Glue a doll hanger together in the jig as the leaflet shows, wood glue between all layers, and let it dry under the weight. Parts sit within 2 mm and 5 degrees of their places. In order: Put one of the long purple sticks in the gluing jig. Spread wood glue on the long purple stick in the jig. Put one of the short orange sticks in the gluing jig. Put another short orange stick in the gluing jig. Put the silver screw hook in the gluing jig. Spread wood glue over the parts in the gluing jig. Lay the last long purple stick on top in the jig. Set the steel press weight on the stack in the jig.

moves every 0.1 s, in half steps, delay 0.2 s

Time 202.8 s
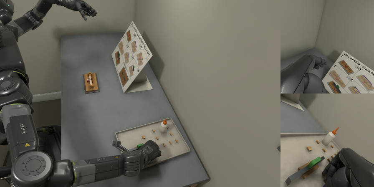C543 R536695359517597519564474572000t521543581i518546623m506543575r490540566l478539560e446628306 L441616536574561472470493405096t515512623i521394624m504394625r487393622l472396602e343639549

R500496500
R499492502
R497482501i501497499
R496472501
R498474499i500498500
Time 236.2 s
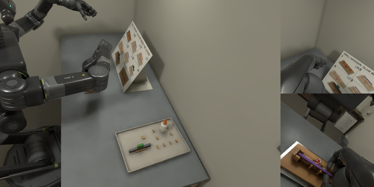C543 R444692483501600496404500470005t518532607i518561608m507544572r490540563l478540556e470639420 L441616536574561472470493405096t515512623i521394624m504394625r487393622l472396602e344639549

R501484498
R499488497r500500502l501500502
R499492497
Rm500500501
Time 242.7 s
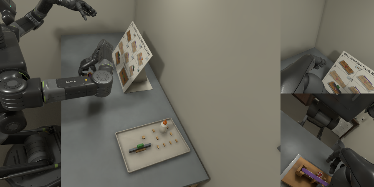C543 R442685474493600498405493471047t518511624i518590626m505556609r490541566l478539560e476638410 L441616536574561472470493405096t515512623i521394624m504394625r487393622l472396602e344639549

Rm500510500
Ri501501500m500506500
hold
R504488493500502500500t499511502i500489502m500493500e504488493
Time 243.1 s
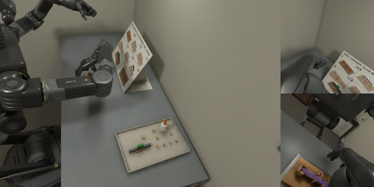C543 R442685474493600498405493471096t516488623i523605624m506605625r490541566l478539560e476638410 L441616536574561472470493405096t515512623i521394624m504394625r487393622l472396602e344639549

R512472481503506499500t499516501i500488501m500488500e512480476
R528458459506514496500t500515501i500489500m500488500e527476443
R547454433508524494500t500511500i500490500m500488500e536478400
R562460413511532493500t500511500i500488500m500488500e539480372
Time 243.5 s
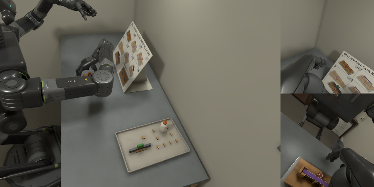C543 R444682472494600499404494474080t515501625i523595626m506597625r490541566l478539560e477636408 L441616536574561472470493405096t515512623i521394624m504394625r487393622l472396602e344639549

R569466405513536494500t500514500i500488500m500488500e529484358
R567476404513536494500t500512500i500489500m500488500e516490358
R569480403511536493500t500510500i500488500m500488500e503492356
R567484402511536493500t500509500i500489500m500488500e490494362
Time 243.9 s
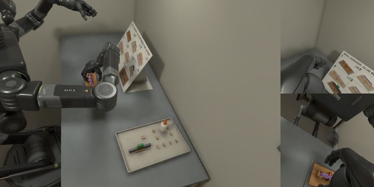C543 R454675458499600506400500492055t515513625i523582626m506584625r490541566l478539560e484632385 L441616536574561472470493405096t515512623i521394624m504394625r487393622l472396602e344639549

R569486403511536493500t500502499i500498499m500498499r500500499e479494365
R569490403513536494500t500499500i500498500m500498500e468496370
R569492403513536494500t500499500e459496373
R567496404511536491500t500505500i500496500m500496500l501500499e452496383
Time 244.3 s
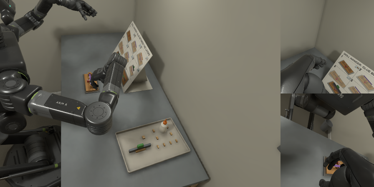C543 R470671437508599515402505520033t515523624i523571625m506571625r490541566l478539560e482630357 L441616536574561472470493405096t515512623i521394624m504394625r487393622l472396602e344639549

R569496405511538491500t500502500i500498500m500498500l501500500e445494392
R569498405511536491500t500502500i500498500e441494403
R569498403511536493500t501506499i500496499m500496499r500500499l500500499e438492413
R569500405511536493500t500501500i501500500m500499500r500500501l500499500
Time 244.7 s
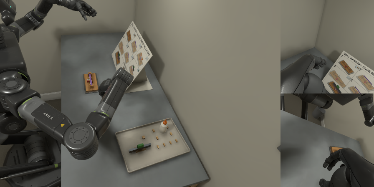C543 R485671418518596520411507545028t515525624i523568625m506569625r490540566l479539559e473629333 L441616536574561472470493405096t515512623i521394624m504394625r487393622l472396602e344639549

R569502405513538492500i500501500r500500501l500500501
R567506404511538491500l500500501
R567506404511536491500
R568510406511536491500
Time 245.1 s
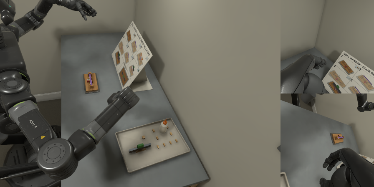C543 R499671399528593522426506567026t515527624i524567625m506567625r490540566l479539560e460628317 L441616536574561472470493405096t515512623i521394624m504394625r487393622l472396602e344639549

R568514406511536491500
R566518408511536493500
R565524410511536493500
R557530422511532493500
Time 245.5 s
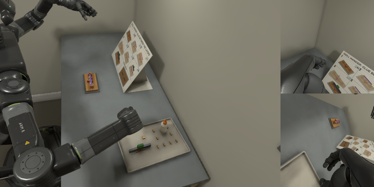C543 R513674380539590521445504583027t515526624i524568625m506568625r490540566l479539560e449626308 L441616536574561472470493405096t515512623i521394624m504394625r487393622l472396602e344639549

R539534443508522494500
R521528469504512495500
R508514488
hold
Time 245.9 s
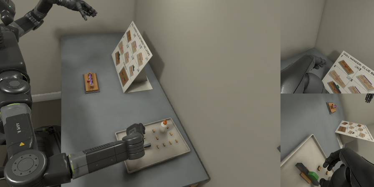C543 R524680366545587519462500592027t515526624i524568625m506568625r490540566l479539560e445625305 L441616536574561472470493405096t515512623i521394624m504394625r487393622l472396602e344639549

hold
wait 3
R495496503
R494496504
hold
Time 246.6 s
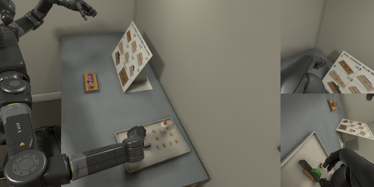C543 R525681365547586519463500593027t515526624i524568625m506568625r490540566l479539560e445625305 L441616536574561472470493405096t515512623i521394624m504394625r487393622l472396602e344639549

hold
hold
R500510500
R500520500500502500500
R499526502
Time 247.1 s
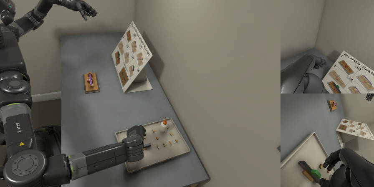C543 R524681365547586519463500593027t515526624i524568625m506568625r490540566l479539560e445624305 L441616536574561472470493405096t515512623i521394624m504394625r487393622l472396602e344639549

R497522501
R497520501
R497518501
R497510501
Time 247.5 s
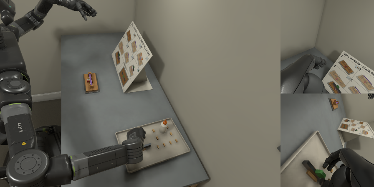C543 R524686365547586518464500593027t515526624i524568625m506568625r490540566l479539560e445625305 L441616536574561472470493405096t515512623i521394624m504394625r487393622l472396602e344639549

hold
R498498499500500500500
Rt500503500i500498500m500497500
Rt500505500i500496500m500495500
Rt500505500i500496500m500495500
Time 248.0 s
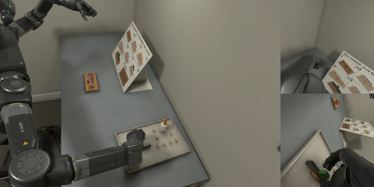C543 R524689365547587518464500593027t515526624i524568625m506568625r490540566l479539560e446625306 L441616536574561472470493405096t515512623i521394624m504394625r487393622l472396602e344639549

Rt500504500i500495500m500495500
Rt500504500i500495500m500495500
Rt500504500i500495500m500495500
Rt500504500i500495500m500495500
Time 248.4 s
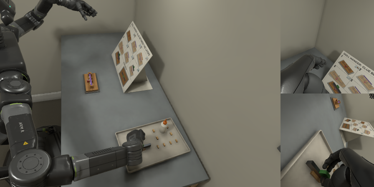C543 R524689365547587518464500593016t515531624i524563625m506562625r490540566l479539560e446625306 L441616536574561472470493405096t515512623i521394624m504394625r487393622l472396602e344639549

Rt500505500i500495500m500495500
Rt499500500i500495500m500499500
Ri500495500
Rt500507498i500498499m500497498
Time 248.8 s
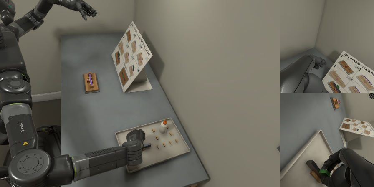C543 R524689365547587518464500593007t515534625i524557626m506557626r490540566l479539560e446625306 L441616536574561472470493405096t515512623i521394624m504394625r487393622l472396602e344639549

Rt501515496i499496498m500494497r500500497l500500498
Rt502520493i498494497m499492496l501500497
Rt502519493i498492497m499491496r500500497
R499494502r500500497l501501497
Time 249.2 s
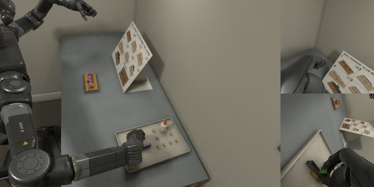C543 R524689365547587518464500593006t515535625i524555626m506556625r490540566l479539559e446625306 L441616536574561472470493405096t515512623i521394624m504394625r487393622l472396602e344639549

R499488502m500490496r500500497
R499480502r500500497l500500498
R497466501r500500497l500500498
R496458501
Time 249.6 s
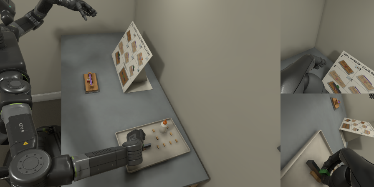C543 R524689365546587518464500593004t515536624i524555626m506556625r490540562l479540556e446625306 L441616536574561472470493405096t515512623i521394624m504394625r487393622l472396602e344639549

R496468499i498491496r500501497l500501498
hold
hold
R497496501r499501499l500501499
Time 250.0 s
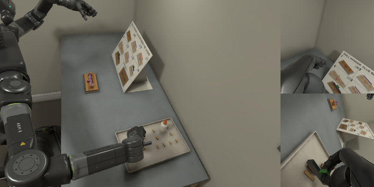C543 R524682365547587518464500593004t516536624i524555626m507555626r490540558l479540553e445625305 L441616536574561472470493405096t515512623i521394624m504394625r487393622l472396602e344639549

hold
R494486506500498500500
R486470517500494500500r500501499l500500499
R471456537500486500500
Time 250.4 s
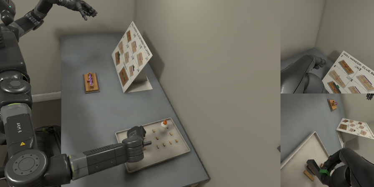C543 R524682365546587518464500593004t516536624i524555625m507555626r490542557l478542552e445625305 L441616536574561472470493405096t515512623i521394624m504394625r487393622l472396602e344639549

R453452560500476500500
R438456581500466500500
R431464589500464500500
R431474591500464500500
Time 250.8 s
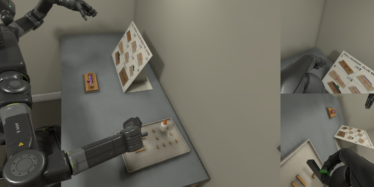C543 R518675374544587524453500588004t516536624i524555625m507555626r490542556l478542551e445624305 L441616536574561472470493405096t515512623i521394624m504394625r487393622l472396602e344639549

R430478593500462500500
R433482592500462500500
R433484592502462501500
R430488593502462501500
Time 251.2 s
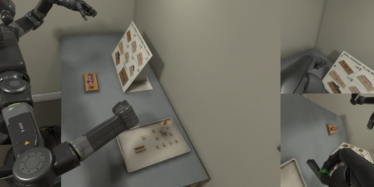C543 R506671390538587533434500575004t516536624i524555625m507555626r490543556l478542551e449626308 L441616536574561472470493405096t515512623i521394624m504394625r487393622l472396602e344639549

R431490591500462500500e551508544
R430492593500462500500
R433492592500464500500
R431496591499464502500
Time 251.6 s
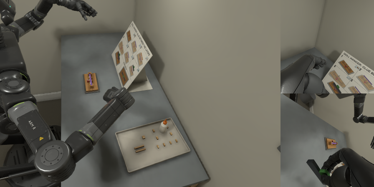C543 R492669409528587541417500556004t516536624i524555625m507555626r490543556l478542551e458628315 L441616536574561472470493405096t515512623i521394624m504394625r487393622l472396602e344639549

R430498593502462501500
R430498593502462501500i498492497m498490495r500501500e556508587
R432500594500462500500e553506595
R432500594500462500500e549506602
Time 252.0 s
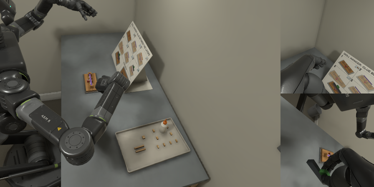C543 R477668431515587548404500529004t516536624i524555625m507555626r490543556l478542551e470631329 L441616536574561472470493405096t515512623i521394624m504394625r487393622l472396602e344639549

R433506592500464500500e542512610
R433508592502464501500e534512616
R433510592502462501500e526512622
R433516592502462501500e516514627
